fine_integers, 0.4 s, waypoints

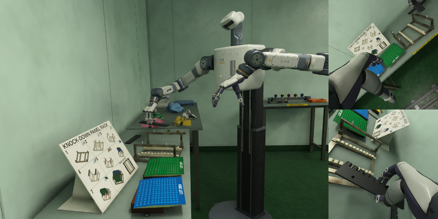R 483 -367 988, 3 0 -100, 90 43 3, 37, tips 15 12 124, 24 64 126, 6 65 125, -10 42 56, -22 42 51. L 476 294 1174, 0 0 -100, -64 77 0, 96, tips 15 12 123, 21 -106 124, 4 -106 125, -13 -107 122, -28 -104 102. Base. Camera 1317 1003 1336, -56 -81 -16, -82 57 -5
48293,-36722,98808,16634,26342,318,3701,1484,1243,12450,2421,6424,12622,630,6462,12516,-1003,4198,5623,-2188,4197,5102,47622,29411,117426,10690,-29530,71,9600,1510,1199,12309,2107,-10567,12423,400,-10621,12529,-1252,-10688,12155,-2813,-10439,10221,0,0,0

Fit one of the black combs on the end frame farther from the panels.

45781,-28495,97414,12648,28515,397,2206,1593,3003,12242,2275,5457,12357,639,5783,12296,-1050,4149,5687,-2121,4112,5165,47658,29415,117415,10693,-29532,80,9600,1510,1198,12309,2107,-10567,12423,400,-10621,12529,-1252,-10688,12155,-2813,-10439,10221,-5,-8,-3
